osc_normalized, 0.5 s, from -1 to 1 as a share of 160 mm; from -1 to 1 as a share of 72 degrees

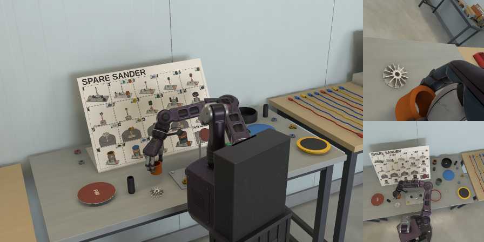R 406 8 77, 0 0 -100, -33 94 0, 39, tips 13 10 105, 20 62 105, 5 63 106, -8 36 47, -18 35 43. Base. Camera -839 810 952, 73 -55 -42, -62 -79 -4

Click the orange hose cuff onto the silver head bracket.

[0.003, 0.000, 0.300, 0.000, 0.000, 0.000, 0.40, 0.000, 0.000, 0.000, 0.000, 0.000, 0.000, 0.000, 0.000, 0.000, 0.000, 0.000, 0.000, 0.000, 0.000, 0.000, 0.000, 0.000, 0.000]
